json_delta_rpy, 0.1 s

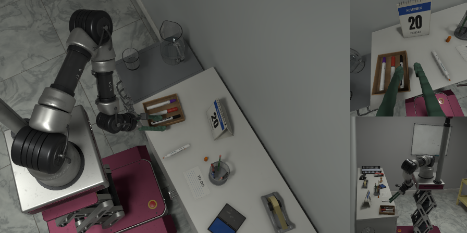R 407 105 84, 66 0 -75, 0 -100 -1, 29. Camera 330 -436 1561, 9 35 -93, 94 -35 -4

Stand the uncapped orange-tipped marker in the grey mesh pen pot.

{"arm": {"position": {"x": 2.6, "y": -20.4, "z": -2.6}, "rotation": {"roll": -0.3, "pitch": -3.0, "yaw": 0.6}}}
